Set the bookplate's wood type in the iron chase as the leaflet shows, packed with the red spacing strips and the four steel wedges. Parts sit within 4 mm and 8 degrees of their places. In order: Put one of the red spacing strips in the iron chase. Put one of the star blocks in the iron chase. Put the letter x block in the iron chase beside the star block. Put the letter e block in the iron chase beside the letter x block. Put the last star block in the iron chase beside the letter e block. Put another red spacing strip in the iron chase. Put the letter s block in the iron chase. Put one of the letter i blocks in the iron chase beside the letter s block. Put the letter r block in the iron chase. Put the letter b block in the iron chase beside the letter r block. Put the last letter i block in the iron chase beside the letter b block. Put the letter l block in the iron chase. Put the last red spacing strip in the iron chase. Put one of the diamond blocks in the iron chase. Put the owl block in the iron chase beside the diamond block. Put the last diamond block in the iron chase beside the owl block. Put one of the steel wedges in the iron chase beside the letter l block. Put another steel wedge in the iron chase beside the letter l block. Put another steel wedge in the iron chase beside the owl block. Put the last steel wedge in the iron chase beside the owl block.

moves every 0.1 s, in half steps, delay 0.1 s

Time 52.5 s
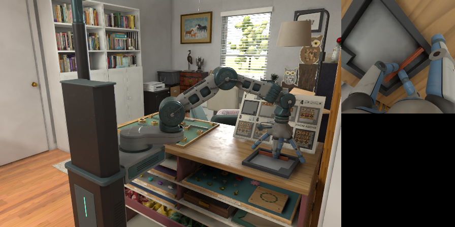C516 R625625504498600501564501576004t500489658i610500649m500512658r390500649e558534501

hold
Rt500502499m500496498
Rt500501500m500501500
Rt500498500m500502500
Rt500496500m500504500
Rt500493499i504500498m500505499r496500498
Rt500495499i508500494m500504499r492500494
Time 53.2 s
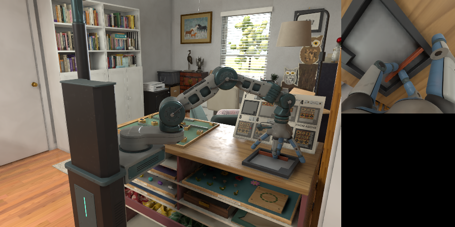C516 R625625504498600501564501576008t500487658i610500649m500514658r390500649e558534501

Rt500498499i510500492m500502499r490500492
hold
R500494500t500501500i506500495r494500495
R500480500m500500501
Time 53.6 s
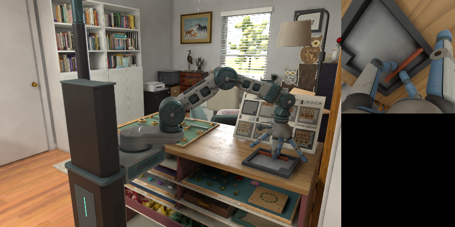C516 R625625504498600501564501576016t500482657i620500642m500517657r380500642e558534501

R498466494500506498500r497500497
R493456484496516496500m500499500
R488460463490532491500i501500499e472464493
R483474443485552489500
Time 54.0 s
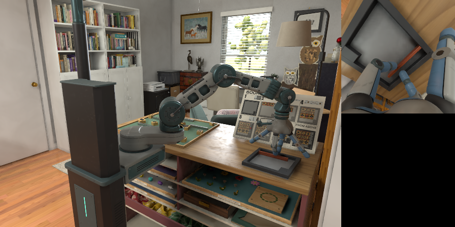C516 R624619502500600500568500573015t500483657i623500639m500517658r376500639e556531501

R480488425481566487500
R478496421475572487500
R478502423472572491500
R480504425472570495500
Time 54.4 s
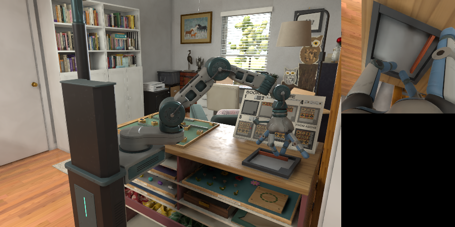C516 R621615488506599485593500536015t500483657i624500638m500517657r376500638e550524500

R484510433476560499500
R488520455482542501500
R493524476488524501500
R497522490
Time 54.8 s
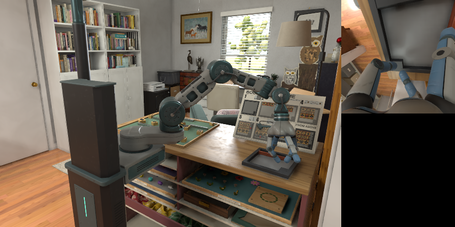C516 R617618473498595468600500493014t500483657i624500638m500517657r376500638e555530503

R502514500
R509506511498500500500
R513502517
R515502519
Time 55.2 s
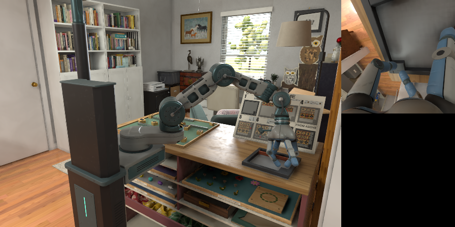C516 R618620473497594466600500490014t500483657i624500638m500517657r376500638e556532504

R513500517i501500499
R513500519i502500498
R511500515i501500499
R508500508
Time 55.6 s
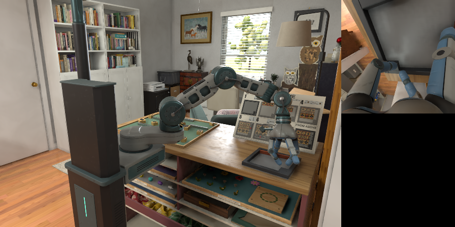C516 R621620477497594466600500490014t500483657i624500638m500517657r376500638e558535506

R504500502i501500499
Ri501500499
hold
hold
R498498496i502500498
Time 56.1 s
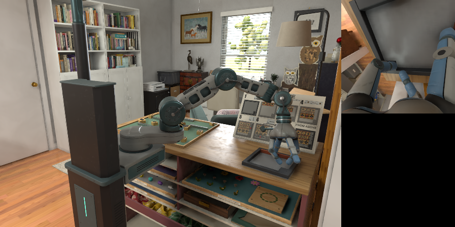C516 R621620478497594466600500491014t500483657i623500639m500517657r376500638e559536507

R496494494
R494480494
R494464498
R490450505504502500500i500500501
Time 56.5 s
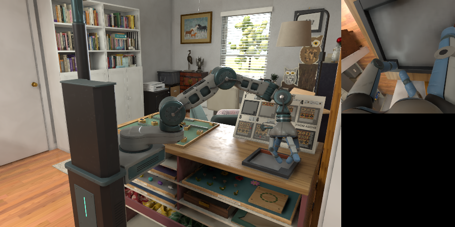C516 R621617477497594466600500490014t500483657i625500637m500517657r376500638e558535507

R479444515510502499500t500494500m500506500
R461456526516504497500t500485500m500515500
R438476539522506497500
R415492558528508498500
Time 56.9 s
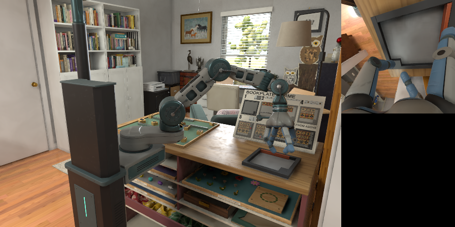C516 R615608481498597474599499488033t500473657i624500638m500525658r376500638e552526505

R398496571530510498500
R388498578530512498500e398438491
R386500580528512498500
R386500580522512497500
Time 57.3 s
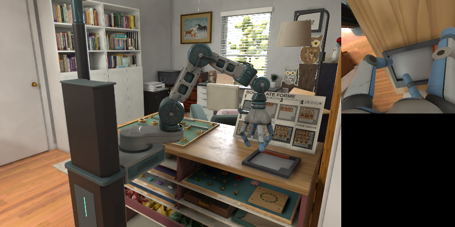C516 R590607498500600496598499480044t500468657i624500638m500532657r376500638e526508504

R385500582516512499500
R385500584510512501500
R385500582506512502500
R385500582502512502500
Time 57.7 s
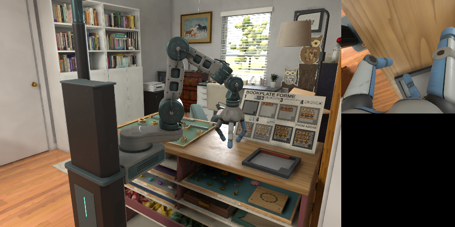C516 R569607513502600503596499472044t500468657i624500638m500532658r376500638e509504508

R392502578500510502500
R423502556500506502500
R458500530502504502500
R479500517e480502537
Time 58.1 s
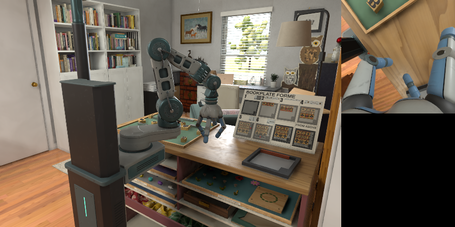C516 R550607527502600503594499466044t500468657i624500638m500532657r376500638e489505513

R479500517500502502500e478498573
R475500521e474500565
R475500517500502502500e476502537
R479500511e479502527
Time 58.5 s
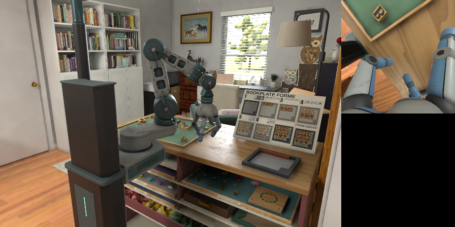C516 R545607531502600503594500465044t500468657i624500638m500532657r376500638e483505523

R479500515500502500500e478500529
R477500517498504500500e477498527
R477500515e477498525
R454500532500504500500e456500542
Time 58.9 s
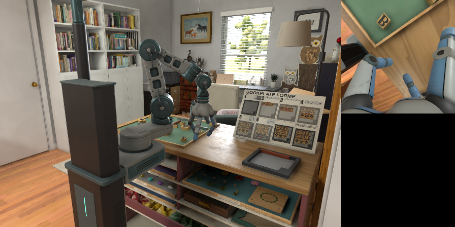C516 R541607533501600503593500462044t500468657i624500638m500532657r376500638e478505529

R423500558500508500500e423500556
R396498575498510500500e401500551
R390498578498512500500e394500530
R390500578500512500500e397500511
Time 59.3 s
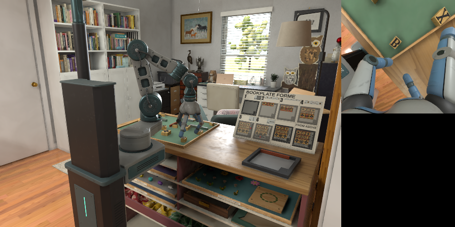C516 R524607546502600503590500457044t500468657i624500638m500532658r376500638e464505538

R388500580500510502500e406498493
R386500580500510502500e419496480
R386502580500510500500e433494472
R388508580500510500500e451494473
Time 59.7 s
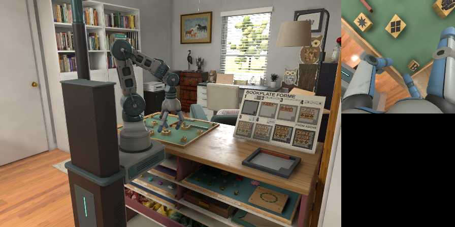C516 R500607562502600502586499449044t500468657i624500638m500532658r376500638e443505538

R390516580502510502500e469496480
R400522571502510500500
R417524560502508500500
R438522545502504500500
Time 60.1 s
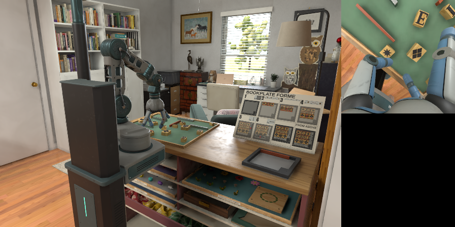C516 R478611578503600502582499442044t500468657i624500638m500532658r376500638e436504533

R460518530502502502500
R479512515
R492504508
hold
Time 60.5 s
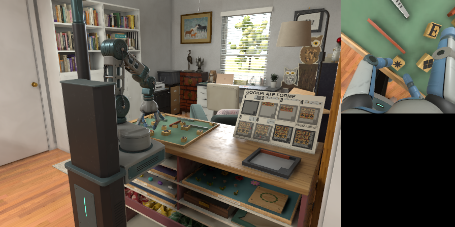C516 R470614583502600502581500441044t500468657i624500638m500532658r376500638e436504535

hold
hold
R502518498
R502536498
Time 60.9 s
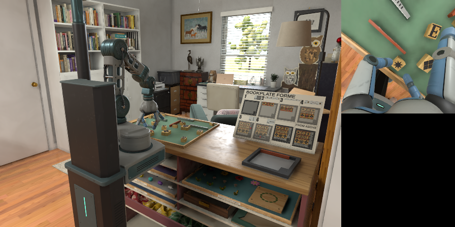C516 R470614584502600503581500441044t500468657i624500638m500532658r376500638e436504535

R502540500e511510523
R500532500e509508519
R498522498e507506512
R502514502t500504500m500495500
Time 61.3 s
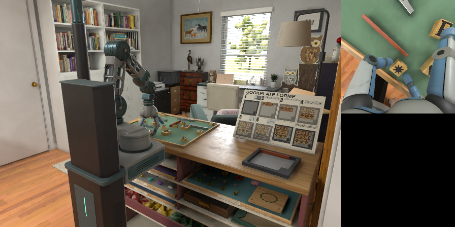C516 R470622583501600502581500441044t500468657i624500638m500532658r376500638e439506540

R500506500
Rt500504500m500495500
Rt500504500m500495500
Rt500504500m500495500
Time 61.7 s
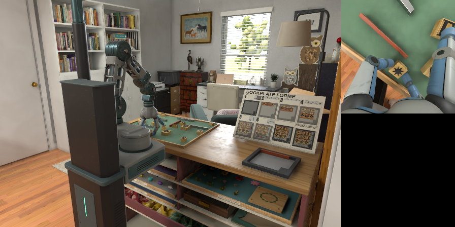C516 R470623583502600503581500441035t500473657i624500638m500527658r376500638e440506541

Rt500504500m500495500
Rt500501499m500497498
Rt500504498i497500503m500493496r503500503
Ri494500505r506500505
Rt500505498i493500506m500493497r507500506
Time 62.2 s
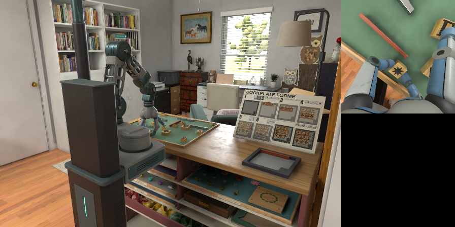C516 R470623583502600503581500441031t500475657i624500638m500524657r376500639e440506541

Ri493500506r507500506
Ri493500505r507500505
Ri494500505r506500504
R500496500
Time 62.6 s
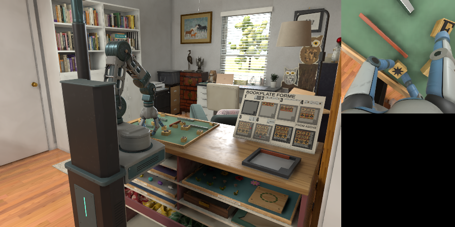C516 R470623583502600503581500441030t500475657i615500646m500524657r385500646e440506541

R500478500i496500503r506500504
R502456498500498500500i499500500r507500504
R510434495500496500500i502500499
R523428487500494500500i500500499
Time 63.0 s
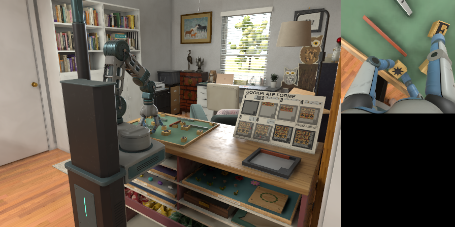C516 R470619583502600503581500441030t500475657i610500649m500524657r392500650e437505538

R545446476500486500500i497500502m500494498
R570472464498480500500i497500502
R595490453498472500500i495500503
R611496442500466500500i497500501m500493498
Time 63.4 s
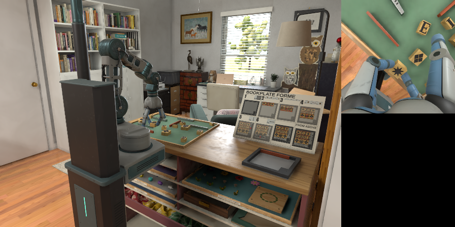C516 R479607578502600503586500450030t500475657i609500650m500524657r395500652e435504533

R622498434500464500500
R626500433498462500500i498500501
R626502435498462500500
R624500435498462498500
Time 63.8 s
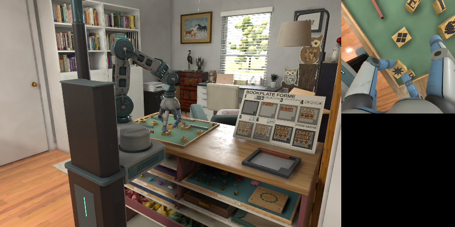C516 R504607566500600504597500474030t500475657i606500651m500524658r395500652e447504539

R624500433500462498500
R624500433500462500500e602520501
R626500433500462500500
R624500433498462498500
